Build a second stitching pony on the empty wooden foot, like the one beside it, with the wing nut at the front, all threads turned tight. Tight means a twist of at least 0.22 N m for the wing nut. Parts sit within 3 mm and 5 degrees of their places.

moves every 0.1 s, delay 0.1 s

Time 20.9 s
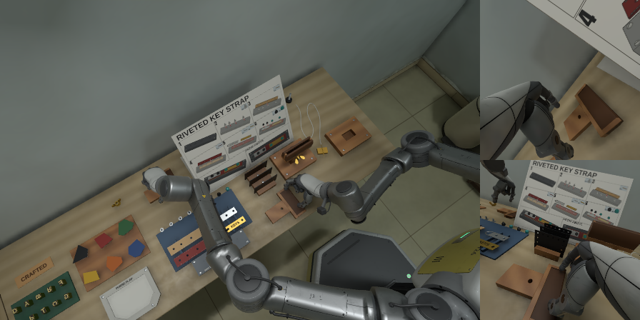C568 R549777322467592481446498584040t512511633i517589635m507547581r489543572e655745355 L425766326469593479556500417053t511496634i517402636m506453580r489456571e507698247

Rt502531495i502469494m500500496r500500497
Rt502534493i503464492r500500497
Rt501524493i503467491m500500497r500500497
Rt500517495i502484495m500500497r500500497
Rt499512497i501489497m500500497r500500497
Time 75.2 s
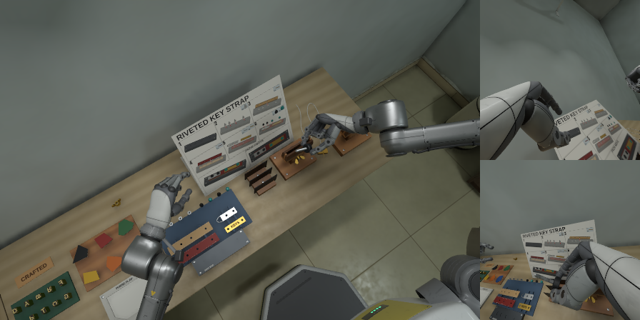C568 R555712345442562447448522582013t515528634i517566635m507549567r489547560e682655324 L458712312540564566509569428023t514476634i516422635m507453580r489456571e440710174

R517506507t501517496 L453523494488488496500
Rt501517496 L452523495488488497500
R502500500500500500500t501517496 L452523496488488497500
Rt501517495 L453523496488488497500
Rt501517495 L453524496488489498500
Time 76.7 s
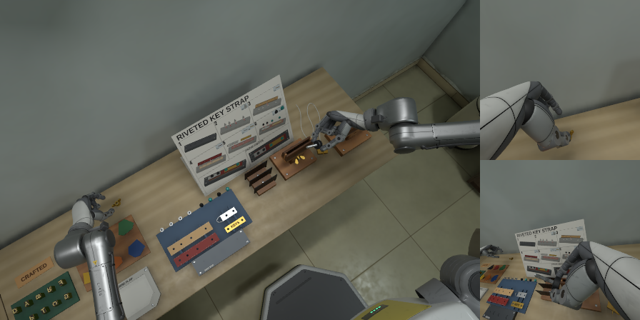C568 R561714348441562448448521583013t515528634i517566635m507549567r489547560e685655322 L383759309524592531569506428023t514476634i516422635m507453580r489456571e441709203

Rt501517496 L488522503492492499500
R501499498t501517496 L495516501495496500500
Rt501517496 L499507501498498501500
Rt501517496 L501502500
Rt501517495
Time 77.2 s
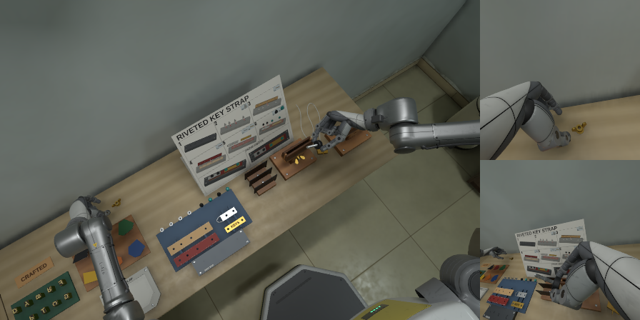C568 R561714348441562448448521583013t515528634i517566635m507549567r489547560e685655322 L379766310523594525574500433023t514476634i516422635m507453580r489456571e444710213

Rt501517495
Rt501517495 L502499500t500497500i500503500
Rt501517496 L504501502t501494500i500505500
Rt501517496 L506505505i500505500
Rt501517496 L507510506500499500500t501495500i500505500
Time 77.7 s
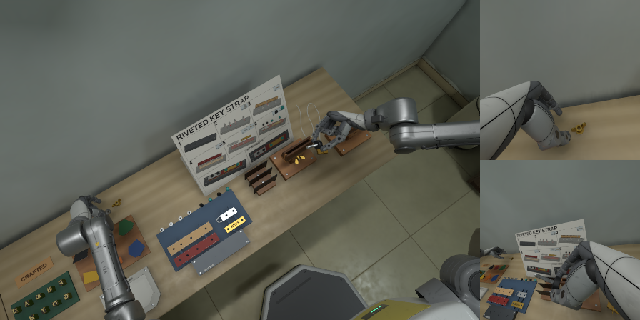C568 R561714348441562448448521583013t515528634i517566635m507549567r489547560e685655322 L380767311523594525574500433017t515473634i516425636m507453580r489456571e445711213

Rt501517496 L506513505t501496500i500505500
Rt501517496 L505515503t500496500i500506500
Rt501517495 L504514502t500496500i500506500
Rt501517495 L503514500t501496500i501506500
Rt501517495 L503512500t501496500i501506500
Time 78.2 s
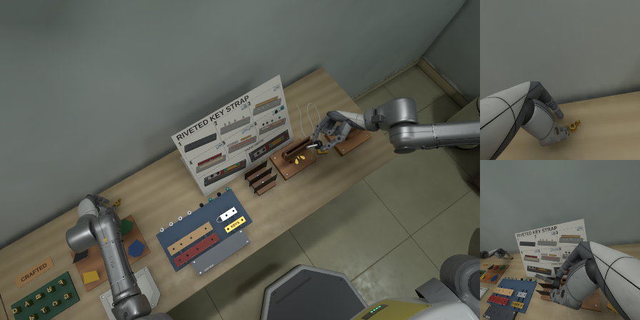C568 R561714348441562448448521583013t515528634i517566635m507549567r489547560e685655322 L382776313523594525575500434006t516466634i517434636m507453580r489456571e447715217

Rt501517496 L501509499t501496500i501506500
Rt501517496 L502505499t501496500i501506500
Rt501517496 L502502499t501496500i501506500
Rt501517496 Lt500496500i500505499
Rt501517496 Lt501496500i500504499
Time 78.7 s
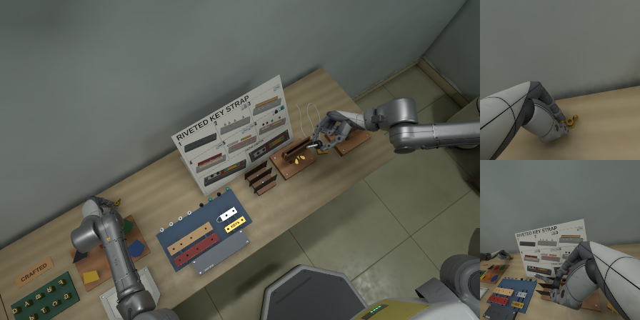C568 R561714348441562448448521583013t515528634i517566635m507549567r489547560e685655322 L382779313523594525575500434000t517460634i518442636m507453580r489456571e449716219

Rt501517495 L501498498t500495498i501507497
Rt501517495 Lt501485495i503516494m500500497r500500498
Rt501517495 Lt502477490i505525489r500500497
Rt501517496 Lt503476489i505525488m500500496r500500497
Rt501517496 Lt502475489i504525488m500500497r500500497
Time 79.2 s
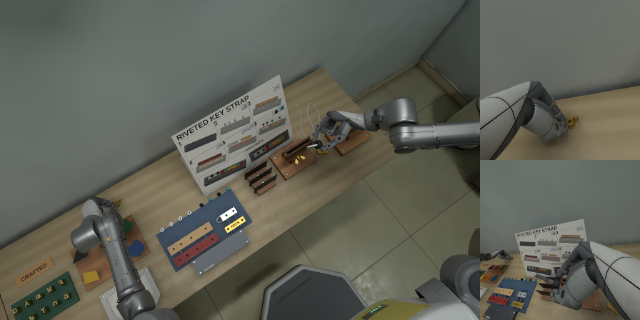C568 R561714348441562448448521583013t515528634i517566635m507549567r489547560e685655322 L382779313523594525575500434000t517459634i518445635m507453577r489456569e448716219

R500499499501499500500t501517496 L502497499t502476490i505525488m500500497r500500497
R497500499502496500500t501517496 L502493498t502476490m500500497r500500497
R493501498502493500500t501517496 L501488498t502475489m500500497r500499497e498492497
R490501497503490500500t501517496 L501482498t503475489m500500497r500499497
R487501497505487500500t501517495 L502480499500501501500t503475489m500500497r500499497
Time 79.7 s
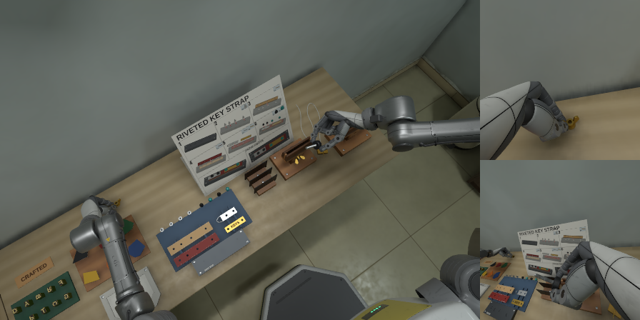C568 R558715348446564444441518578013t515528634i517566635m507549567r489547560e681655325 L382775313523594526575500434000t517459634i518445635m507453572r489456563e447714216

R486501497506485500500t501517495 L503484499498504504500t502475489m500500497
R485500496506484501500t501517495 L506488500497507507500t502476490m500499497r500499498
R486500495506483501500t501517496 L512489501496510509500t502476490
R486500495506483500500t501517496 L517488501495513511500t502476490m500499499r500498499
R486500496506483500500t501517496 L521487501494514512500t502475489
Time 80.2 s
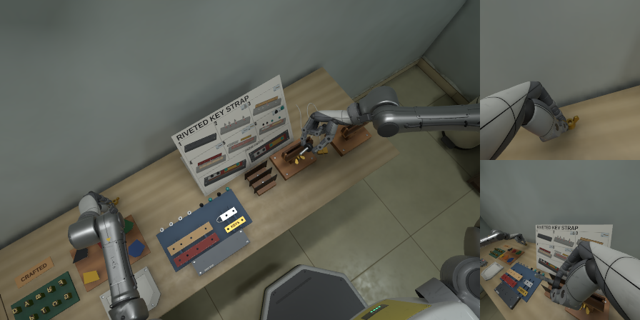C568 R551716346464570438420511559013t515528634i517566635m507549567r489547560e672660332 L386768314512598517564505424000t517459634i518445635m507452568r489454561e444711211

R487500496507482501500t501517496 L525488502494514512500t502475489
R488501497506482501500t501517496e475511513 L529489502494514512500t502476489
R488501497506483500500t501517495 L532490503494514512500t502476490
R489501497506483500500t501517495 L534490503494514512500t502476490
R489502497507483500500t501517495 L536490503494514511500t502476490
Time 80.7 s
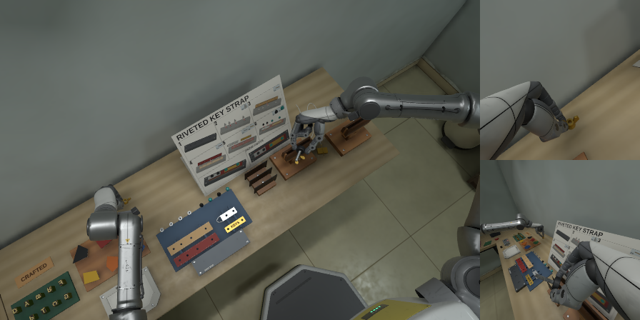C568 R545717344483577438405505531013t515528634i517566635m507549567r489547560e660665338 L400763315492600505541508409000t517459634i518445635m507452568r489453560e442709205

R490502498507483501500t501517496 L537491502494514511500t502476490
R490502498506482501500t501517496 L538491503494513512500t502476490
R491503499506482500500t501517496 L540492503494513512500t502475490
R491504499506483500500t501517496 L541491503494514511500t502475489e500495505
R492503498506483500500t501517496 L542492503494514511500t502475489e500493507
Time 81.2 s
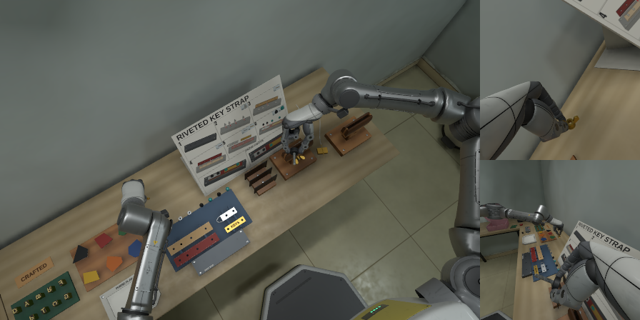C568 R540720344502583445400502500013t515528634i517566635m507549567r489547560e646671343 L420759316470595499516504401000t517459634i518445635m507452568r489453560e441707203

R492503498506483500500t501517496 L542492503494514512500t502475489e501494510
R492503499507483500500t501517495 L543493503494514512500t502475489e502496513
R492504499507483501500t501517495 L544492503494513512500t502476489
R492504498506483501500t501517495 L545493502493513511500t502476489
R492504498506483500500t501517496e468503501 L545493503493514511500t502476490
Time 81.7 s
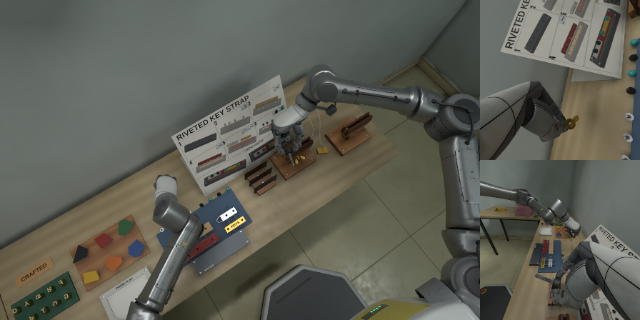C568 R537722344516589456404503472013t515528634i517566635m507549567r489547560e632674344 L439755318451587499494495400000t517459634i518445635m507452568r489453560e442705208

R492503498506484500500t501517496e469500500 L544493503494514512500t502476490
R492502498505486500500t501517496 L545494502494514512500t502476490
R493503498504490500500t501517496 L545493502494513512500t502475490
R494502498503493500500t501517496 L546493503494513512500t502475490
Rt501517496 L546493502494513512500t502475489
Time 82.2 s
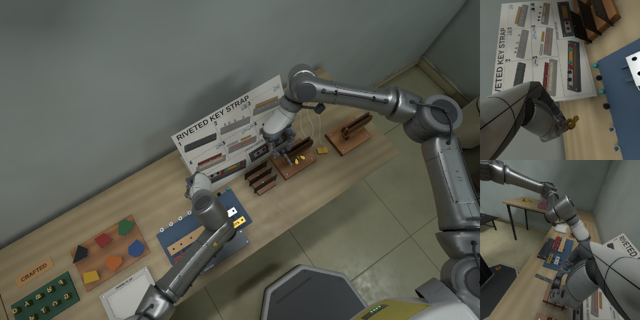C568 R533724345525592469414506449013t515528634i517566635m507549567r489547560e621674344 L462751320433574505472481406000t517459634i518445635m507452568r489453560e445703220

Rt501517495 L546494502493514512500t502475489e512493530
Rt501517495 L546494502493514512500t502475489e514492532
Rt501517495 L545494502494513512500t502476489e516493532
Rt501517496 L545494502494513512500t502476489
Rt501517496 L544494502494513512500t502476490
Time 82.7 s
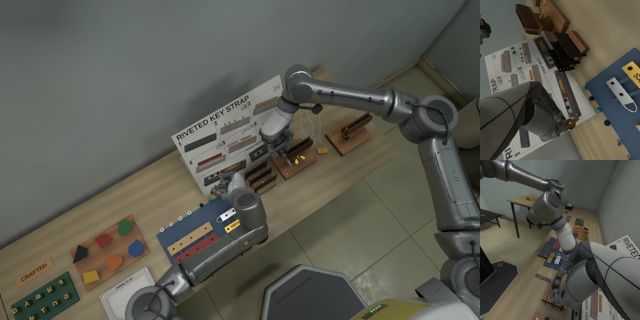C568 R532724345525592470415507448013t515528634i517566635m507549567r489547560e621674344 L485748322420558516456462419000t517459634i518445635m507452568r489453560e453700236

Rt501517496 L545494501494514512500t502476490
Rt501517496 L544493501494514512500t501476490
Rt501517496 L544493501494513512500t501475490
R500499498t501517496 L544494501494513512500t501475489
Rt501517495 L543494501494513512500t501475489e530487531
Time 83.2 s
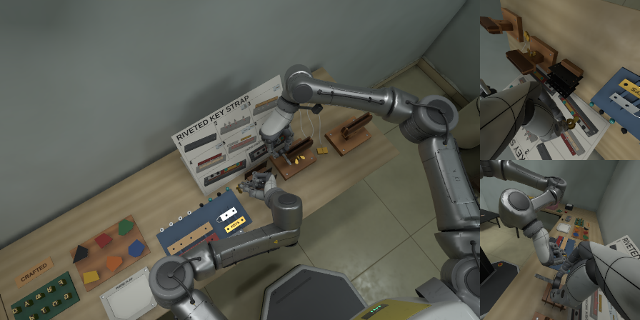C568 R532724345525592470415507448013t515528634i517566635m507549567r489547560e621674344 L509744324415542532448443436000t517459634i518445635m507452568r489453560e466696253

Rt501517495 L543493501493513512500t501475489
Rt501517495 L543493501493513511500t501475489
Rt501517496 L542493501494514511500t501475489
Rt501517496 L541493501494514512500t501475489
Rt501517496 L540492500494513512500t501475489
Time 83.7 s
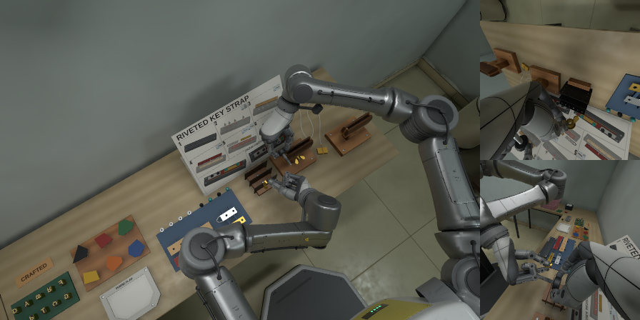C568 R532724345525592470415507448013t515528634i517566635m507549567r489547560e621674344 L534740326418526551451423459000t517459634i518445635m507452568r489453560e483688267

Rt501517496i502484495 L537493500495512510500t501475489
Rt501517496 L532493500496511509500t501475489
Rt501517495 L524494500497508507500t501475489
Rt501516495i502483494 L516496499497505505500t501475489
Rt501516495 L508498499498503502500t501475489
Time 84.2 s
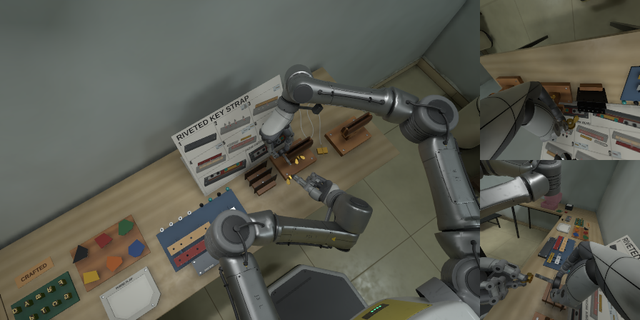C568 R532724345525592470415507448013t515528634i517567636m507549567r489547560e621674344 L549737327424518562458414473000t517459634i518445635m507452568r489453560e497684274

Rt501516496 Lt501475489
Rt501516496 Lt501475489
Rt501517496 Lt501475489
Rt501517496 Lt501475489
Rt501517496 Lt501475489
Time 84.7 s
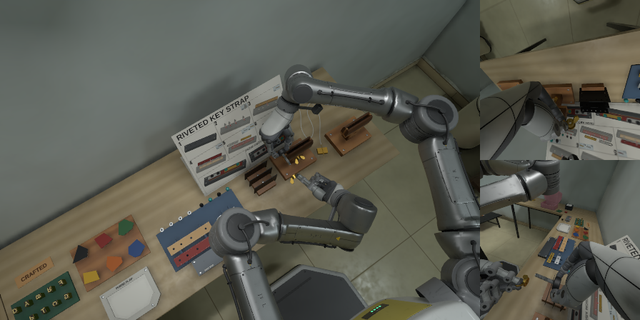C568 R532724345525592470415507448013t515528634i517567636m507549567r489547560e621674344 L550737327425518563458413474000t517459634i518445635m507452568r489453560e497683274

Rt501517496 L498499498t501475489
Rt501517495 Lt501475489
Rt501517495 Lt501475489
Rt501517495 Lt501475489
Rt501517496 Lt501475489
Rt500516496 Lt501475489
Rt500516496 Lt501475489 B500497500
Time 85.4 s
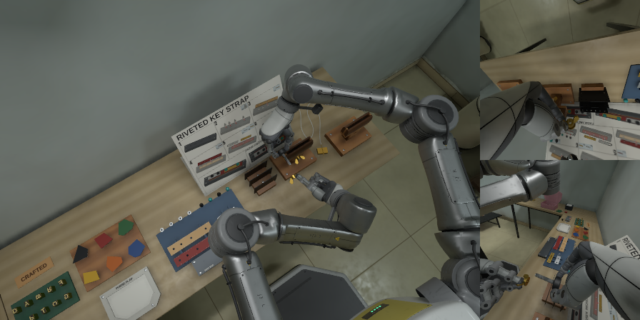C568 R532724345525592470415507448013t515528634i517566636m507549567r489547560e621674344 L550737327425518563458413474000t517459634i518445635m507452568r489453560e497683274

Rt500517496 Lt501475489 B500489500
Rt500517496 Lt501475489 B500478500
Rt500517495 Lt501475489 B499468500
Rt500517495 Lt501475489 B499459500
Rt500517495 Lt501475489 B499451500
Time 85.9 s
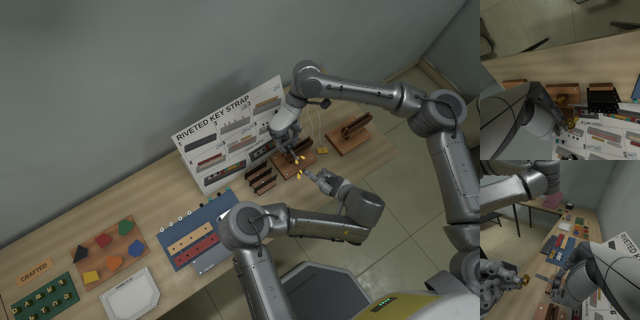C568 R543724351526592470415507448013t515528634i517567636m507549567r489547560e632674351 L560737334425518563457413474000t517459634i518445635m507452568r489453560e508683281

Rt500517495 Lt501475489 B500445500
Rt500517496 Lt501475489 B499439500
Rt500516496 Lt501475489 B499436500
Rt500516496 Lt501475489 B499434500
Rt500517495 Lt501475489 B499434500
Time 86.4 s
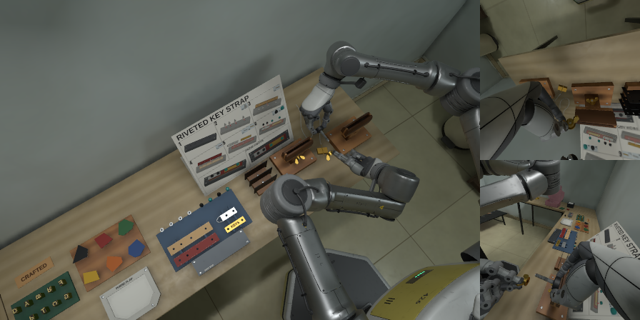C568 R570724369525592470415507448013t515528634i517566636m507549567r489547560e659674368 L588737351425518563458413474000t517459634i518445635m507452568r489453560e535683298

Rt500517495 Lt500475489 B499435500
Rt500517495 L499498498501500500500t500475489 B499438500
Rt500517496i503483494 Lt500475489 B500443500
Rt499516496 L498499498t500475489 B500450500
Rt499516496 Lt500475489 B499458500
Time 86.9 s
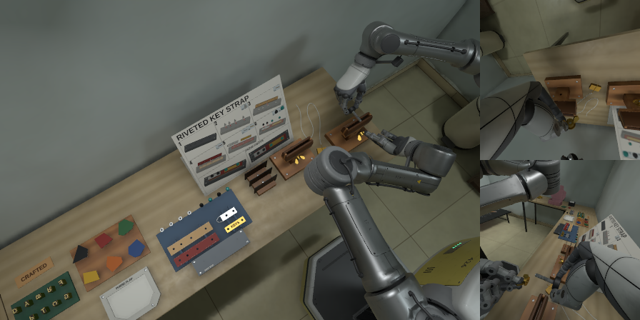C568 R599725387525592470415506448013t515528634i517566635m507549567r489547560e685674385 L616737370425518563458413474000t517459634i518445635m507452568r489453560e561683315

Rt500517496 L498499498t500475489 B499467500
Rt500517496 Lt500475489 B500477500
Rt500517496 Lt500475489 B500487499
Rt499517495 Lt500475489
Rt499517495 Lt500475489
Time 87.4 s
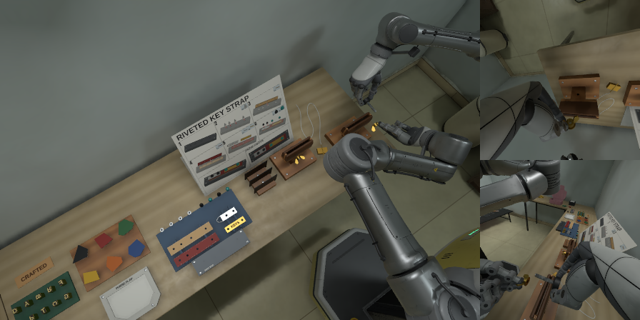C568 R606725392525592470415506448013t515528634i517566635m507549567r489547560e694674391 L623737374425518563458413474000t517459634i518445635m507452568r489453560e570683321

Rt499517495 Lt500475489
Rt499517496 Lt500475489
Rt499517496 Lt500475489
Rt499517496 Lt500475489
Rt499517495 Lt500475489
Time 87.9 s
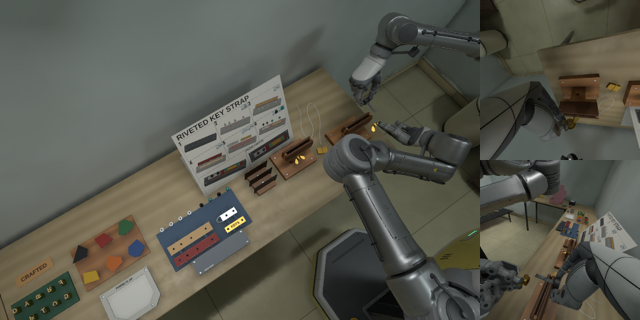C568 R606725392525592470415506448013t515528634i517566635m507549567r489547560e694674391 L623737374425518563458413474000t517459634i518445635m507452568r489453560e571683321

Rt499517495 Lt500475489
Rt499517495 Lt500475489
Rt499517495 Lt500475489
R500500499t499517496 L500500499t500475489
R496508501t499517496 L498510499t500475489
R491519505t499517496 L496522500500499500500t500475489
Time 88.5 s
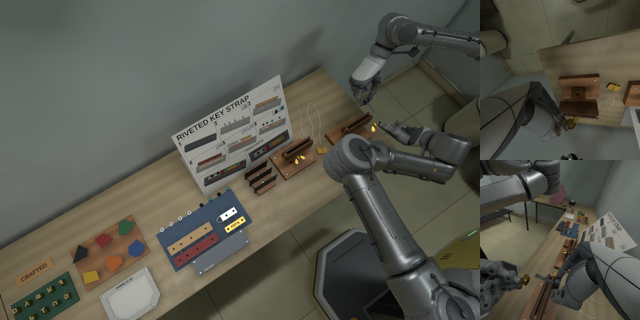C568 R606725392525592470415507448013t515528634i517566635m507549567r489547560e693675391 L623737374425517563458413474000t517459634i518445635m507452568r489453560e570684321

R483528511t499517495 L494535500499499501500t500475489
R477532516501499500500t499517495 L495544499499499501500t500475489
R476535520t499517495 L499548495499499500500t500475489
R479536520502499500500t499517495 L502545492499499500500t500475489
R488539516t499517496e461522488 L502534495499499500500t500475489
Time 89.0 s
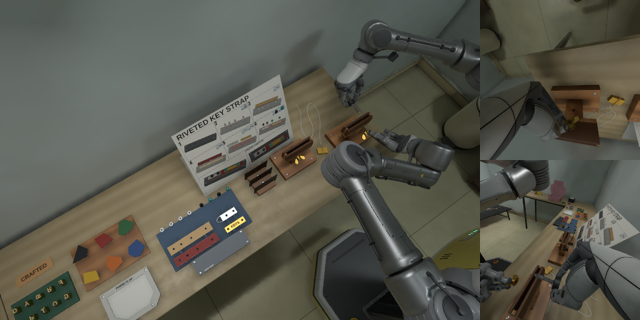C568 R596741401526592470415507447013t515528634i517566635m507549567r489547560e676686388 L621759374423518561459413474000t517459634i518445635m507452568r489453560e573699320

R497542510502499500500t499517496e471522490 L499520501499499500500t500475489
R504541502t499517496e488522494 L499509503t500475489
R508537494t499517495e500521499 Lt500475489
R508528491t499517495 L500499499500500500500t500475489
R507520490t499517495 Lt500475489
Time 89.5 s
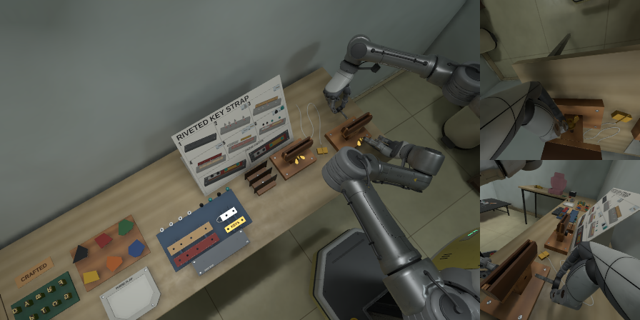C568 R596764403526592472416508447013t515528634i517566635m507549567r489547560e673696386 L621767374422518560460412474000t517459634i518445635m507452568r489453560e575702320

R503510493t499517495 Lt500475489
Rt499517496 Lt500475489
Rt499517496 Lt500475489
Rt499517496 Lt499475489
Rt499517495 Lt499475489
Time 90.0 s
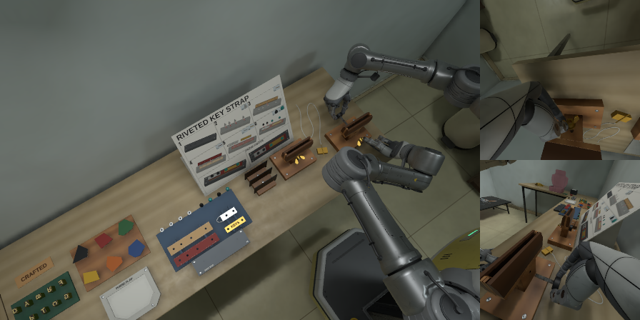C568 R597767402526592472416508447013t515528634i517566635m507549567r489547560e674698386 L621767374422518560460412474000t517459634i518445635m507452568r489453560e575702320

R501498498t499517495 Lt499475489
R501498497500499500500t499517495 Lt499475489
R502499495500499499500t499517495 Lt499475489
R503500493499499499500t499517496 Lt499475489
R504500492t498517496 Lt499475489
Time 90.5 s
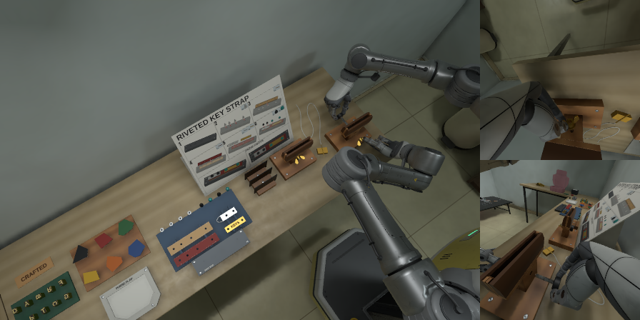C568 R598767400527592472417508445013t515528634i517566635m507549567r489547560e675698386 L621767374422518560460412474000t517459634i518445635m507452568r489453560e575702320

R503499492t498517496 Lt499475489
R503499493t498517495 Lt499475489
Rt498517495 Lt499475489
R501498497t498517495 Lt499475489
R501497498t498517495 Lt499475489
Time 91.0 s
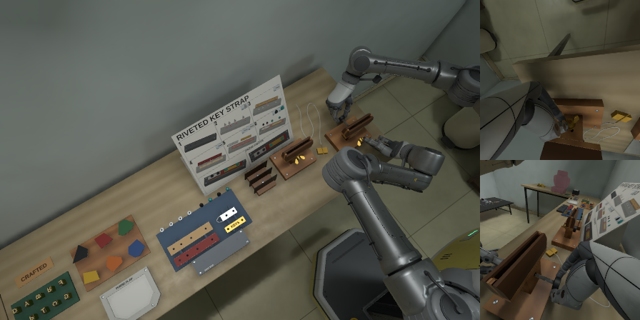C568 R599767398527592472417508445013t515528634i517566635m507549567r489547560e678698387 L621767374422518560460412474000t517459634i518445635m507452568r489453560e575702320

R501497499t498517495 Lt499475489
R501497499t498517495 Lt499475489
R501497498t498517496 Lt499475489
R501497498t498517496 Lt499475489
R500497499t498517496 Lt499475489
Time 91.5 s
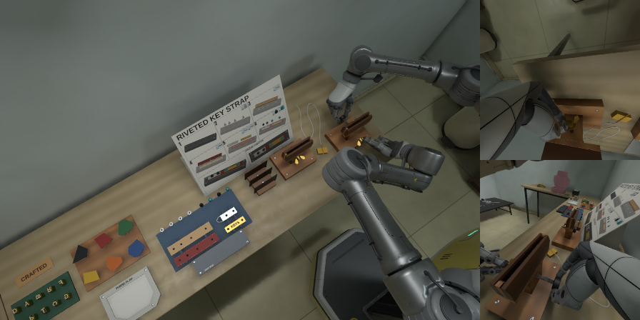C568 R600766398527592472417508445013t515528634i517566635m507549567r489547560e679697387 L621767374422518560460412474000t517459634i518445635m507452568r489453560e575702320

R500497499t498517495 Lt499475489
R500499498t498517495 Lt499475489
Rt498517495 Lt499475489
R500500497t498517495 Lt499475489
R500500497t498517495 Lt499475489
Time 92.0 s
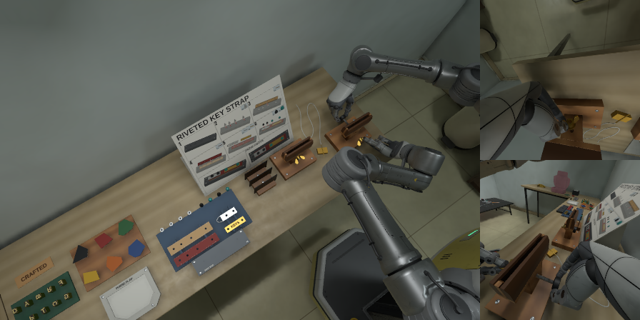C568 R600766398527592472417508445013t515528634i517566635m507549567r489547560e679697387 L621767374422518560460412474000t517459634i518445635m507452568r489453560e575702320

Rt498517495 Lt499475489
Rt498517495 Lt499475489
Rt498517495 Lt499475489
Rt498517496 Lt499475489
Rt498517496 Lt499475489
Rt498517496 Lt499475489
Rt498517495 Lt499475489
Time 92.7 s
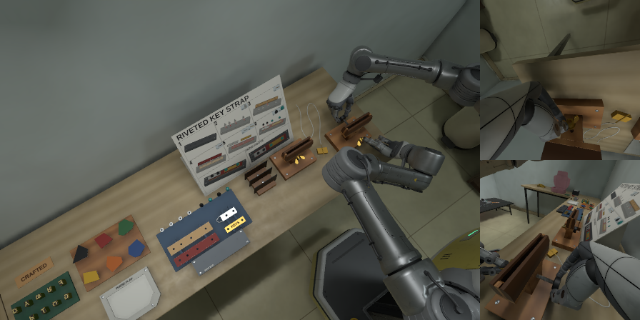C568 R600766398527592472417508445013t515528634i517566635m507549567r489547560e679698387 L621767374422518560460412474000t517459634i518445635m507452568r489453560e575702320

Rt498517495 Lt499475489
R500498498t498517495 Lt499475489
Rt498517495 Lt499475489
Rt498517495 Lt499475489
R500499498t498517495 Lt498475489
Rt498517495 Lt498475489
R500500497501500499500t498517495 Lt498475489
R501500497t498517496 Lt498475489
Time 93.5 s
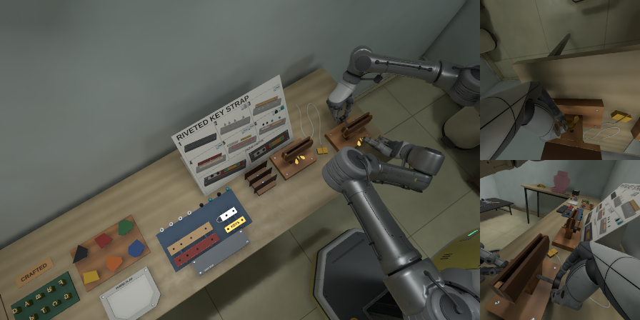C568 R600766398527592472417508445013t515528633i517566635m507549567r489547560e679698387 L621767374422518560460412474000t517459634i518445635m507452568r489453560e575702320

R501499497t497517496 Lt498475489
R502499496t497517496 Lt498475489
R502499495t497517495 Lt498475489
R503499494t497517495 Lt498475489
R503499494t497517495 Lt498475489
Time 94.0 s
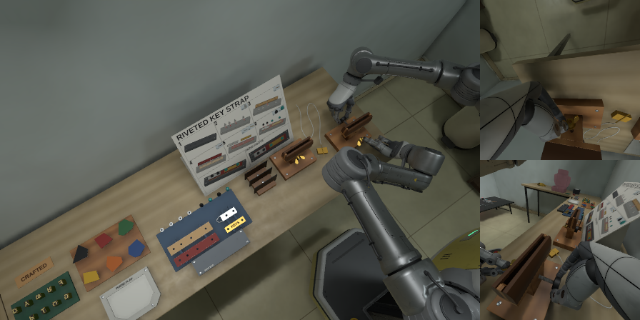C568 R600766397528592472417509445013t515528634i517566635m507549567r489547560e681697388 L621767374422518560460412474000t517459634i518445635m507452568r489453560e575702320

R503499495t497517495 Lt498475489
R502498495t497517495 Lt498475489
R502498496t497517495 Lt498475489
R501499496t497517495 Lt498475489
Rt497517495 Lt498475489
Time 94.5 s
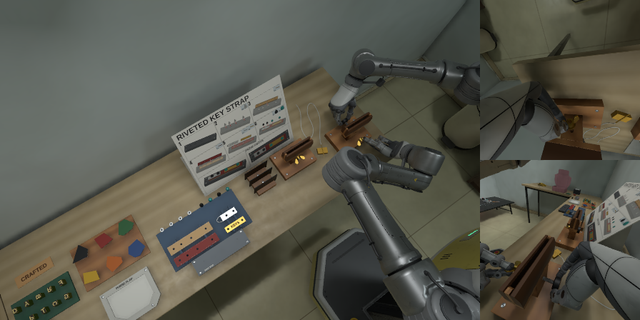C568 R602766395528592472417509445013t515528633i517566635m507549567r489547560e683697388 L621767374422518560460412474000t517459634i518445635m507452568r489453560e575702320

Rt497517495 Lt498475489
Rt497517495 Lt498475489
Rt497517495 Lt498475489
Rt497517496 Lt498475489
R501498498500500501500t497517496 Lt498475489
R502498497t497517495 Lt498475489
R503498496t497517495e498498501 Lt498475489
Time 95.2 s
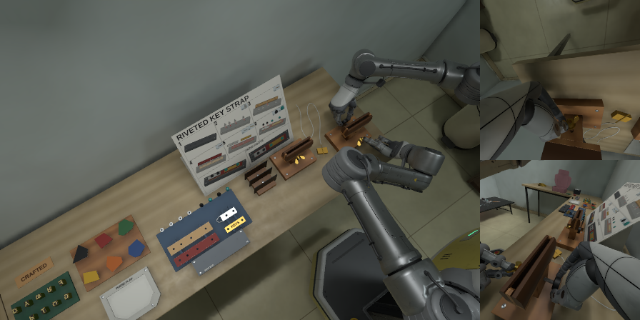C568 R602766394527592472417508445013t515528634i517566635m507549567r489547560e684697389 L621767374422518560460412474000t517459634i518445635m507452568r489453560e575702320

R503498495t497517495 Lt498475489
R502499494t497517495 Lt498475489
R503499494t497517495 Lt498475489
R503499494t497517495 Lt498475489
R503499494t497517495 Lt498475489
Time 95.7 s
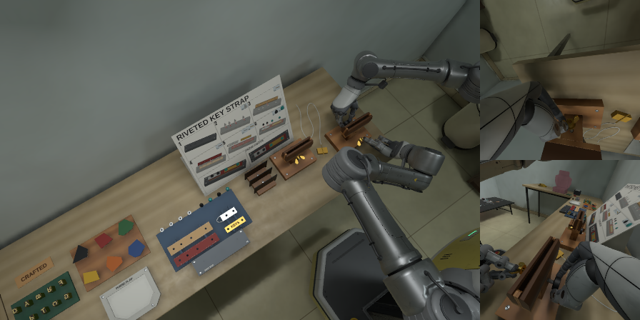C568 R603766392527592472417508446013t515528633i517566635m507549567r489547560e686696389 L621767374422518560460412474000t517459634i518445635m507452568r489453560e575702320

R503499494t497517495 Lt498475489
R503498494t497517495 Lt498475489
R502498495t497517495 Lt498475489
R501499496t497517496 Lt498475489
Rt497517496 Lt498475489
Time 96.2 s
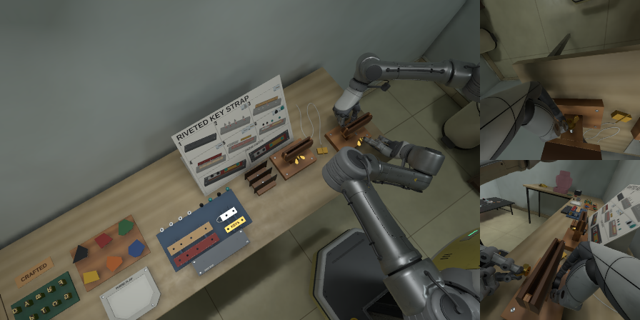C568 R605766390527592472417508445013t515528633i517566635m507549567r489547560e689696390 L621767374422518560460412474000t517459634i518445635m507452568r489453560e575702320

R501499498t497517495 Lt498475489
Rt497517495 Lt498475489
Rt497517495 Lt498475489
Rt496517495 Lt497475489
Rt496517495 L499499501t497475489
Rt496517495 L498498503500500499500t497475489
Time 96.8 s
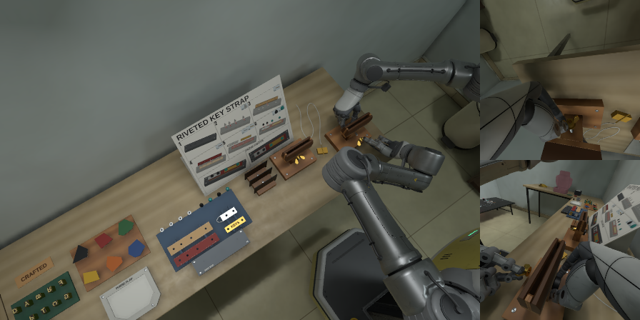C568 R605766390527592472417508445013t515528633i517566635m507549567r489547560e689696390 L621767375422518560460412474000t517459634i518445635m507452568r489453560e575702320

Rt496517495 L497498504t497475489
Rt496517495 L497498503t497475489
Rt496517495 L497498503t497475489
Rt496517495 L497499504t497475489
Rt496517495 L497499503500500499500t497475489
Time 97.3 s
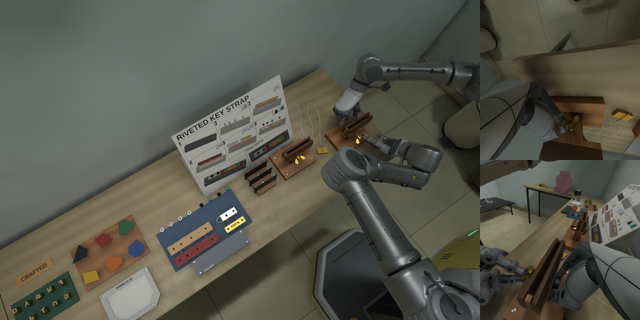C568 R605766390527592472417508445013t515528633i517566635m507549567r489547560e689696390 L620766377422519560459412475000t517459634i518445635m507452568r489453560e574701320

Rt496517495 L497499502t497475489
Rt496517495 L498498501t497475489
Rt496517495 L499497500t497475489
Rt496517495 L499498499t497475489
Rt496517495i503483494 Lt497475489
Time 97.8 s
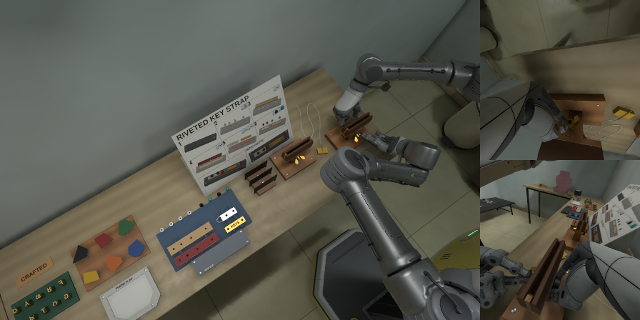C568 R605766390527592472417508445013t515528633i517566635m507549567r489547560e689696390 L619766378422520560459413475000t517459634i518445635m507452568r489453560e573701320

Rt496517495 L499500498t497475489
Rt496517495 L499501498t497475489
Rt496517496 L500501499t497475489
Rt496517496 Lt497475489
Rt496517496 L501499499t497475489
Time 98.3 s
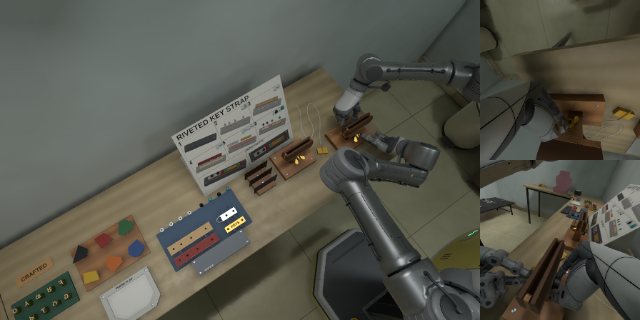C568 R605766390527592472417508446013t515528634i518566635m507549567r489547560e689696390 L619767378422519560459413475000t517459634i518445635m507452568r489453560e573701320

Rt496517495 L502499499t497475489
Rt496517495 L501498499t497475489
Rt496517495 L500497499t497475489
Rt496517495 L499498499t497475489
Rt496517495 L498499499t497475489
